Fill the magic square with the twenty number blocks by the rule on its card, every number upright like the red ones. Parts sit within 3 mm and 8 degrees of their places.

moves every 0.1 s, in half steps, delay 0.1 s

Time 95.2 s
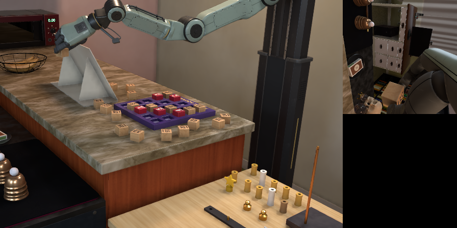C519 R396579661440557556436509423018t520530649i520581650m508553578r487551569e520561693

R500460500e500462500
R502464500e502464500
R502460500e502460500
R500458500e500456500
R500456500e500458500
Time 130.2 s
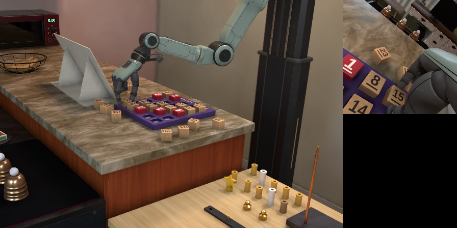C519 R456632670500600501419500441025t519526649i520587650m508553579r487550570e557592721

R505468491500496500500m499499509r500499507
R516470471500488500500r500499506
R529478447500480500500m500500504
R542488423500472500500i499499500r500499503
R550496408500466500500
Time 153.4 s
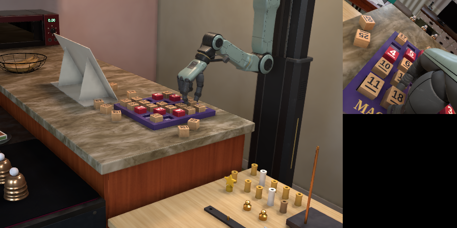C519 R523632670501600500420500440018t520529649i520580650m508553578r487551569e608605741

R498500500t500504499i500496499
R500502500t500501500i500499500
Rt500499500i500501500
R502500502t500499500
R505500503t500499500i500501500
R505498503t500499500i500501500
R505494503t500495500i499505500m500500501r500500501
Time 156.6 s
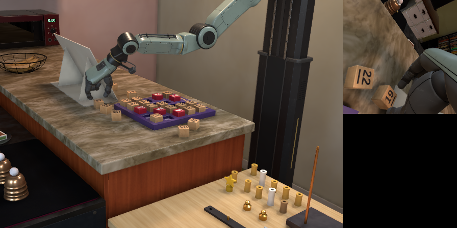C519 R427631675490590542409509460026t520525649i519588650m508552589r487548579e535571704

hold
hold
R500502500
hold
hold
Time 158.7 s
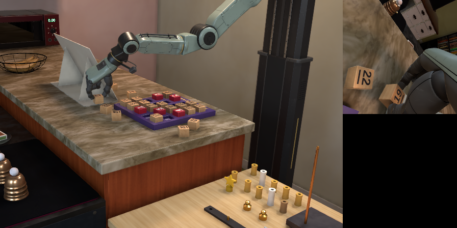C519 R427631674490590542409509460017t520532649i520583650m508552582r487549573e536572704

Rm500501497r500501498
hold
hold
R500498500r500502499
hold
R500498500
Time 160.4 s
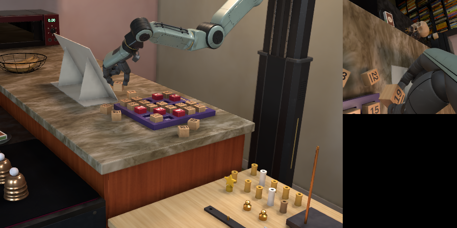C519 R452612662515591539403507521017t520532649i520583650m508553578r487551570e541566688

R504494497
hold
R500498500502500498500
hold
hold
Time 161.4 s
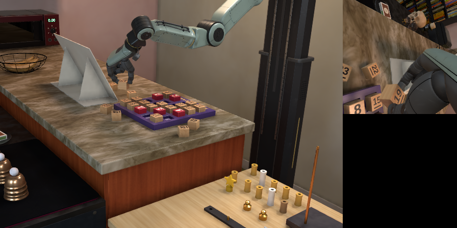C519 R456611663519590540404509526017t520532649i520583650m508553578r487551570e543565690

B452500500
B455500500
B463500500
Rt502506499i500494499 B476500500
B490500500
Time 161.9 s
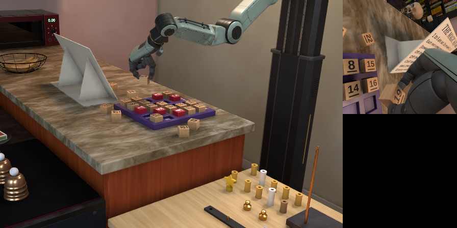C519 R477610679518590539404508526017t520532649i520583650m508553578r487551570e564565706

hold
hold
R508510497500508500500 B499500500
R526514496500516500500
R545520492500530500500
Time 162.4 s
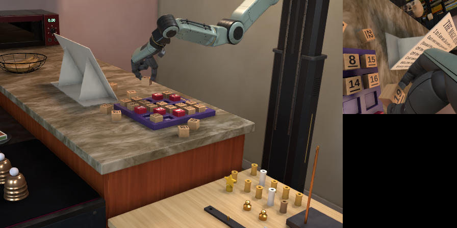C519 R479612679520590539405508530017t521532649i520583650m508553578r487551570e565565705

R558528484500542500500
R563538477502548498500
R566546479502550498500
R564550483500548498500
R559550488500542498500t499506499
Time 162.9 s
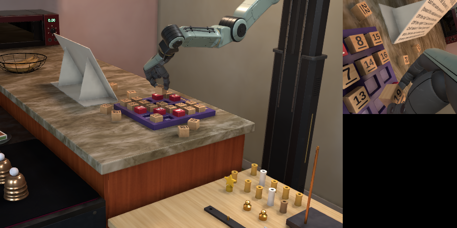C519 R496622674534590528425508565017t521532649i520583650m508553578r487551570e565560699

R543544490500530498500
R521534493500516498500
R508520497
R502506500498502500500
hold
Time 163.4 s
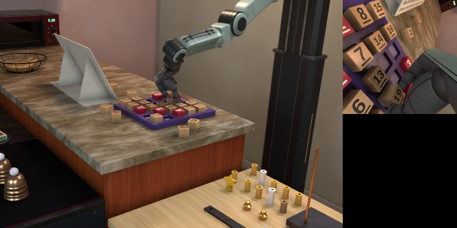C519 R504631672539590521439509578017t520532649i520583650m508553578r487551570e564556696

R500498502
hold
hold
R498500498
R496500499
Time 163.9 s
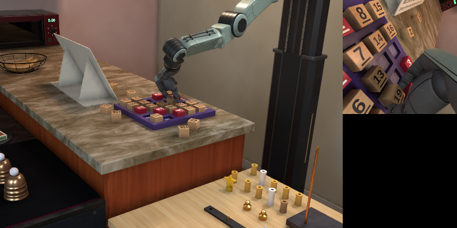C519 R504631672539590520439509579017t520532649i520583650m508553578r487551570e564556696

hold
hold
hold
hold
R504498501500502502500
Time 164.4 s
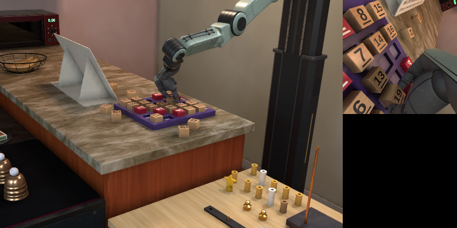C519 R504631672539590520439509579017t520532649i520583650m508553578r487551570e564555696

R506498503499504504500
R505500503499502504500
R502502502
R500506500
R500506500
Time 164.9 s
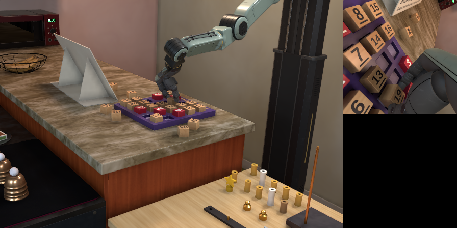C519 R504631672537591519440508579017t520532649i520583650m508553578r487551570e566559697

R500504500
R500504502
R500502500
hold
R500500500
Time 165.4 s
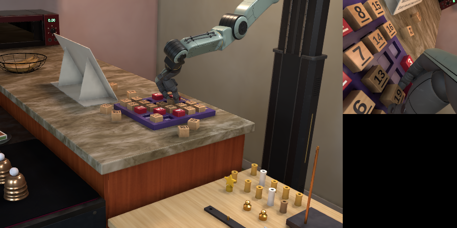C519 R504632672537591519440508580017t520532649i520583650m508553578r487551570e566558697

hold
Rt501504499i501495499
R500500500t500501500i500498500
R500502500t500499500i500501500
hold
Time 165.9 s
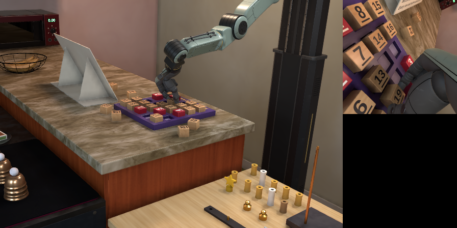C519 R504632672537591519440508579019t520531649i520584650m508553578r487551570e566558697

R498500502t500499500i500501500
R497500505t500499500i500501500
R497498506t500497500i500503500
R499494504t500495500i500504500m500499503r500499503
R498488500i500502500m500499507r500498506
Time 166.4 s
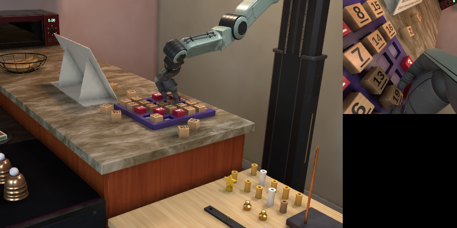C519 R504632673537591519440508579023t520528649i520587650m508553579r487551570e566559698

R501478490500496502500m500499508r500498507
R505470475499488504500m500500507r500499506
R512474444497474508500m500500503r500499504
R516482415494462515500m500500503
R521492394491454519500
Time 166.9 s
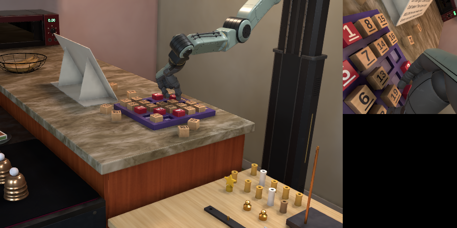C519 R505626662527594522426506567026t520525649i520588650m508552588r487548579e572563695

R522500386489450520500m500501502r500500501
R522504384486448518500
R520504384484446516500
R520510386482446515500
R520512386478446513500
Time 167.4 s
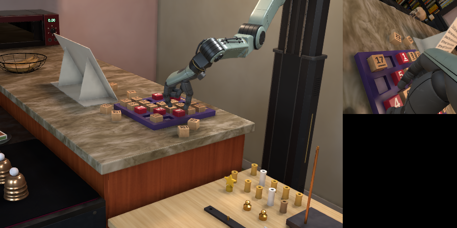C519 R510627630502599517403498524026t520525649i520588650m508553589r487548580e586568690

R519516390477448511500
R516516401479450509500
R512514426482462504500
R506514455488476502500
R501510478492488501500
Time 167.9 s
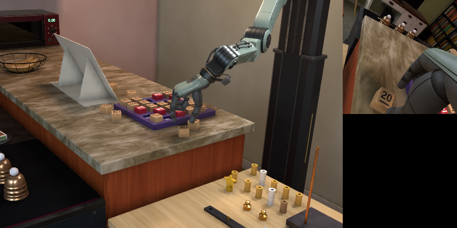C519 R514631606492600501401492486026t520525649i520588650m508553589r487548580e590570689

hold
hold
hold
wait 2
R500502502
hold
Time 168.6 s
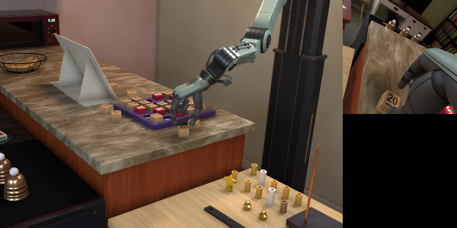C519 R513631605492600499402492484026t520525649i520588650m508553589r487548580e590571690

hold
hold
R500518500t500504500i500495500
R500534500t500506500i500494500
R500528500i501493500
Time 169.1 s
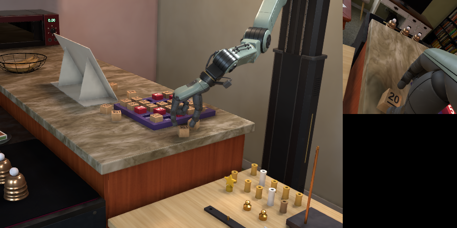C519 R514634606492600499402492484023t520527649i520586650m508553589r487548580e590571690

Rt500505500i501493500
R500502500t500501499i500497499
Rt500505499i500494499m500500498r500500499
Rt501507498i501493498m500499496r500500496
R500500500
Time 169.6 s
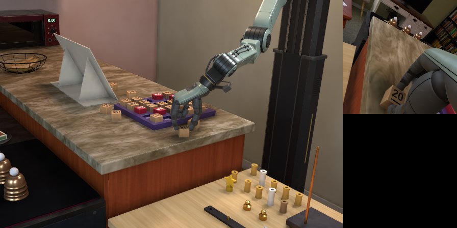C519 R514637606492600499402492484018t520530649i520581650m508553588r487548578e590570689

R500494500m500500496r500500496
R500486500i500493499m500500496r500500497
R500472500m500500496r500500497
R500464500t500507499m500500496r500500497
R500474500i501493498m500500496r500501497
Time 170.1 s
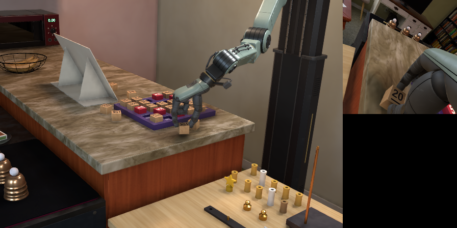C519 R514631606491600499402491484017t520530648i520581651m508552581r487549573e590571690

R500490500500502500500
Rm500501498r500501498
hold
Rm500501499r499501498
hold
hold
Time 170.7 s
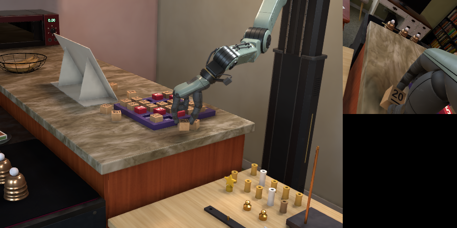C519 R514630606491600499401491485018t520530649i520581650m508553578r486550569e590571690

hold
hold
R494486515500496500500
R487474536500492500500
R476472562500488500500
R469474579500484498500
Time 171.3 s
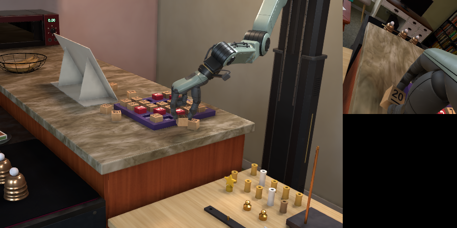C519 R511626613491600498403491480018t520530649i520581650m508553578r486551569e590577697

R463476594500482498500
R458476603500480498500
R457482609500478498500
R457492611500478498500
R455500613502478498500
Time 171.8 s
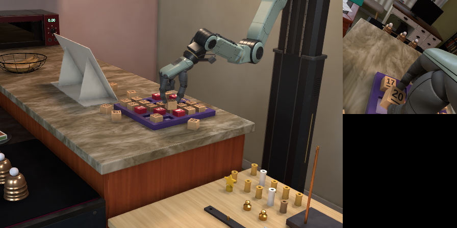C519 R500621641493600496408492461018t520530649i520581650m508553578r486551569e588589717

R455500613502478500500
R457504611500478500500
R457508609500478498500
R463516594502482498500
R472526571502486500500
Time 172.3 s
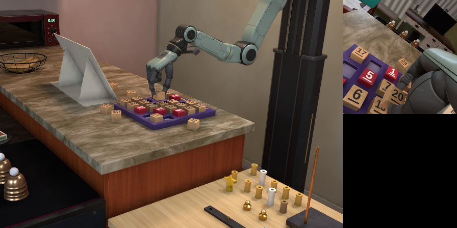C519 R488622670495600495418493443018t520530649i520581650m508553578r486551569e585593733

R484536541500492500500
R494538515
R500528502502500500500
hold
hold
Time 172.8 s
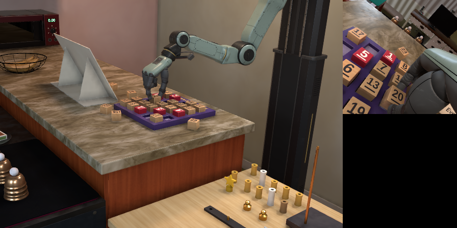C519 R486630675495600496420494440018t519530649i520581650m508553578r486551569e585594736

hold
hold
R500502500
hold
R498508502
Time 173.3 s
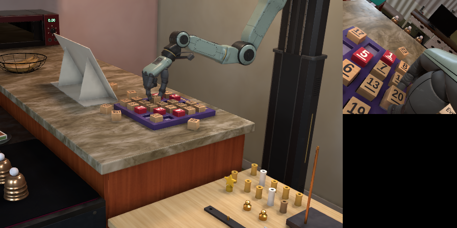C519 R486630675495600496420494440018t519530649i520581650m508553578r486551569e585594736

R498512502
R500510500
hold
R502502500t502507499
hold
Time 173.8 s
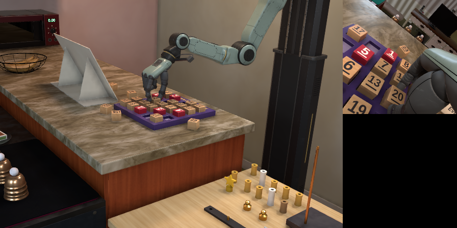C519 R486632676495600496420494440018t520530649i520581650m508553578r486551569e586594736

R500500500
hold
Rt500505499i500495499
R500500500t500502500i500498500
R500502500t499500500i500501500
Rt500499500
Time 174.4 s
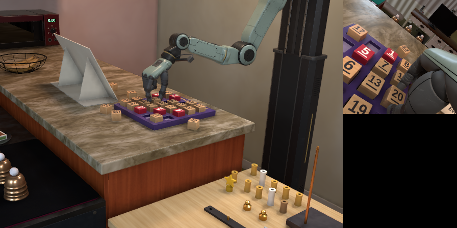C519 R486632676495600496420494440019t520529649i520582650m508553578r486551569e586594736

R502500502t500499500i500501500
R505500503t500499500i500501500
R505498503t500497500i499503500
R503494504t500496500i499504500
R500486502498502500500i500503500
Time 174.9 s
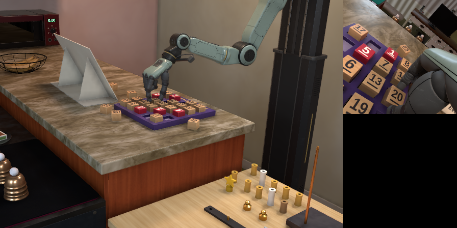C519 R486632676495600496420494440024t520526649i519585650m508553578r486551569e586595737

R493474509498506500500
R485464520500512500500m500499504r500499504
R464474545500526498500i500501500m500500507r500499506
R445492568499540496500m500499509r500499507
R431500586499548496500m500500507r501499506
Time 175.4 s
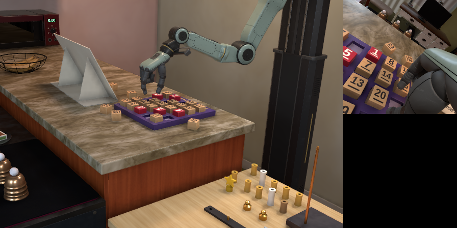C519 R479626686496600495410494457026t520524649i520587650m508553584r486549574e583593738

R424502593497554496500m500500503r501499505
R423506596497556496500t499500500m499500503
R425506595500556498500r500500502
R425506595500556498500
R425508595498556498500
